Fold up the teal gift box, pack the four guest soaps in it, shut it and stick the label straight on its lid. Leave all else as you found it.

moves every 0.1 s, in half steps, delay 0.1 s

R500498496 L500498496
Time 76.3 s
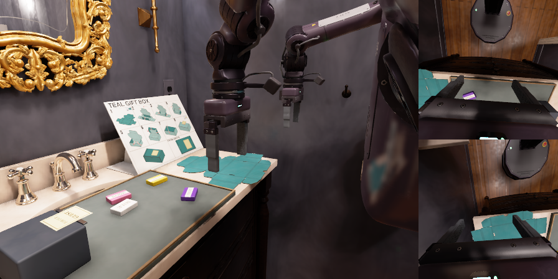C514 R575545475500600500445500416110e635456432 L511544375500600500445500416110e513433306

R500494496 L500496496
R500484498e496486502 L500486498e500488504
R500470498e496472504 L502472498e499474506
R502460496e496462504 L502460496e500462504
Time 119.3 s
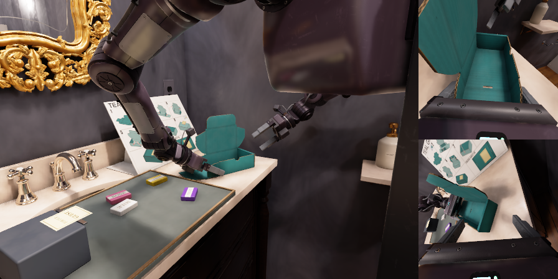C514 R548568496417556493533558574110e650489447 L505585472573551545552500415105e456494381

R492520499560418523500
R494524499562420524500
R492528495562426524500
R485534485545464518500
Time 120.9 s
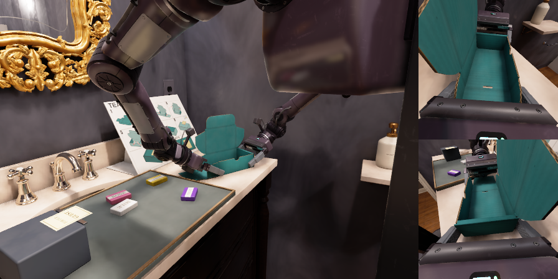C514 R529585487426550454448500585110e607496457 L504585472573551545553500415105e456494381

R497502492
hold
hold
hold
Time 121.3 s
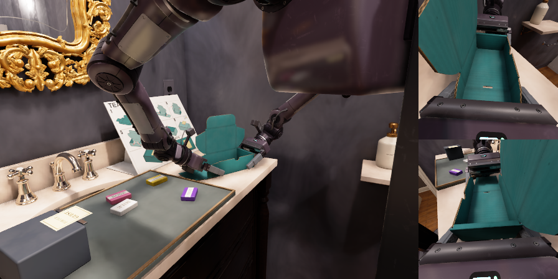C514 R528585486426550454447500585110e606497457 L505585472573551545552500415105e456494381

hold
R502498496500500498490 L500498496500502500510
hold
R500498496500500500500
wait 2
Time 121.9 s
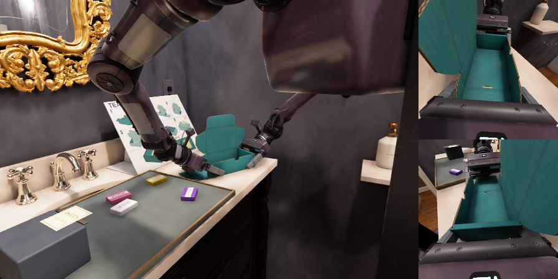C514 R528585486426550454447500585110e606497457 L505585472573551545552500415109e456494381

hold
R500480496 L496478496
R500446496 L491446491500498498500
R501404494 L481406486
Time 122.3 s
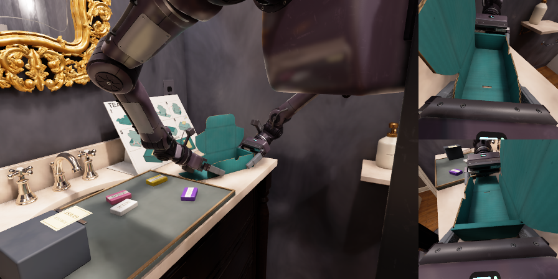C514 R528584487426550454447500585105e608496457 L504583471574551545552500414110e455493381

R501370492 L472370477
R499370490 L465366469502500500500
R497398488 L461394464
R493436487 L463432469
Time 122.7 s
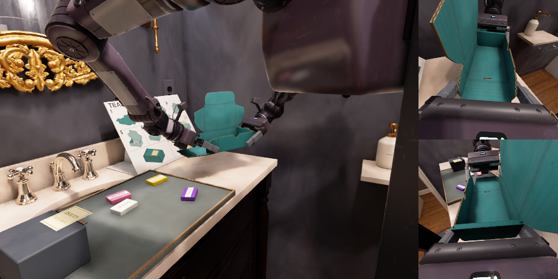C514 R528560486426550455448500585105e623481461 L498559468573550546553501415110e443476371

R493470491 L472466479e489474483
R496492496 L485490489
R500498498 L494496495
hold
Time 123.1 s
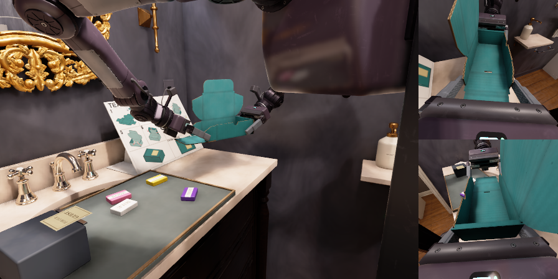C514 R526551484427550454447500585105e626477461 L492549463573550546553501415110e439469364

hold
hold
hold
R500498498
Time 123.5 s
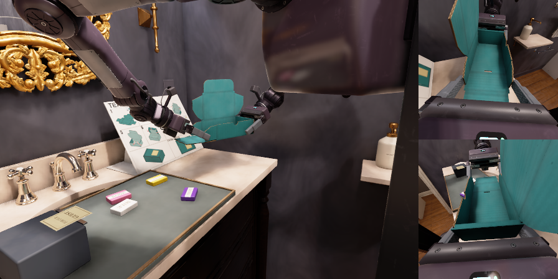C514 R527551484426550454447500585105e626477461 L492549463573550546553500415110e439469364

R502498500
hold
hold
hold
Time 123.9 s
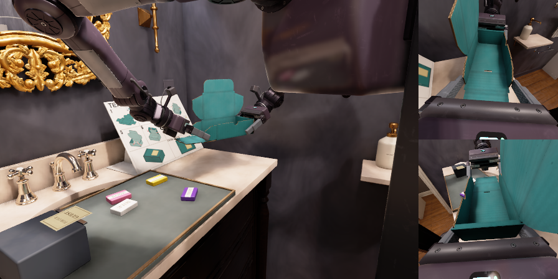C514 R527551484426550454447500585105e626477461 L492549463574550546553500415110e439469364

L500498496500500500460
L500498496500500500460
L500498498500500500460
hold
L502498498500500500460
L502500496500500500490
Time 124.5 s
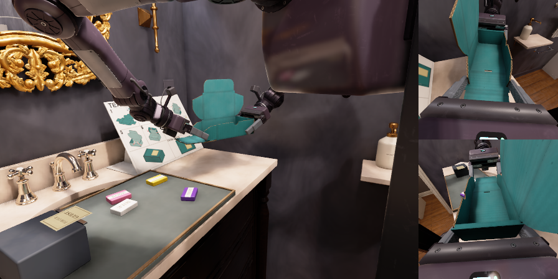C514 R527551484427550454447500585105e626477461 L492549463574550546553500415086e439469364

L500498496500500500490
L500498496500500500475
hold
hold
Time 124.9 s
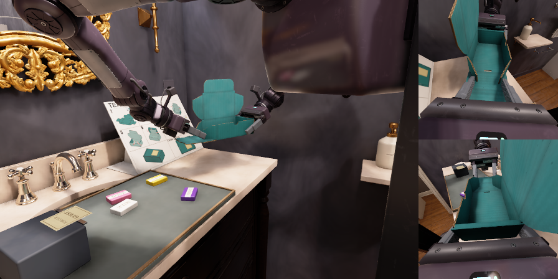C514 R527551484426550454447500585105e626477461 L492549462574550546553500415061e439469364

hold
hold
hold
hold
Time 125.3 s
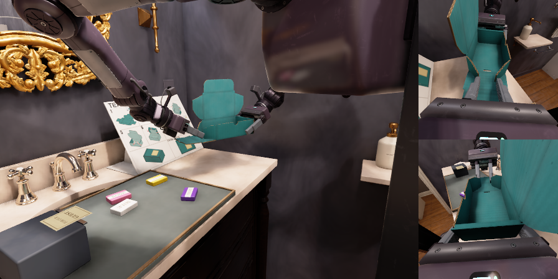C514 R527551485426550455448500585105e626477461 L492550462574550546553500415036e439469364

L506498503
L513496507
L521496510
L529496515
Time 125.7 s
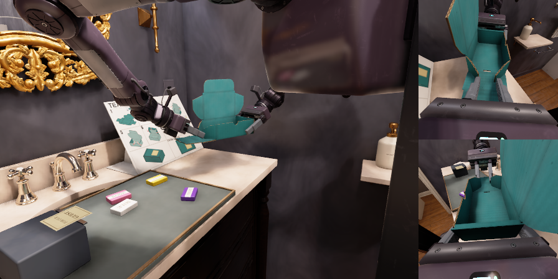C514 R527551485426550455448500586105e627477461 L493549463574550546553500415035e439469365

L532494519
L534492521
L530492523502498500500
L526492522
